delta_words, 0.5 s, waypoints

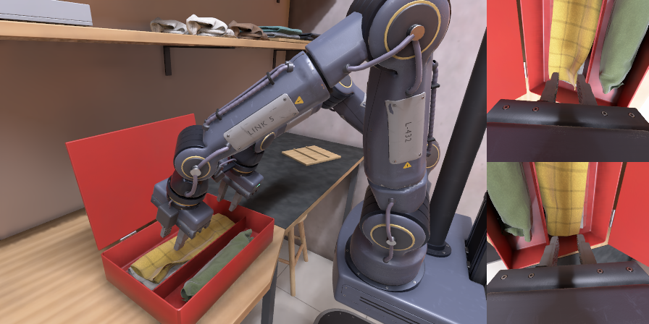R -32 358 612, -26 92 30, -79 -38 49, 30. L -135 357 460, -30 92 24, 77 38 -51, 30. Base. Camera 471, 1 38 93, 100 -2 0

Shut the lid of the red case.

R right 6 up 15 away 12 tipnear 4 tipleft 1 L left 5 near 2 tipnear 1 tipright 1 close 7 B500500500
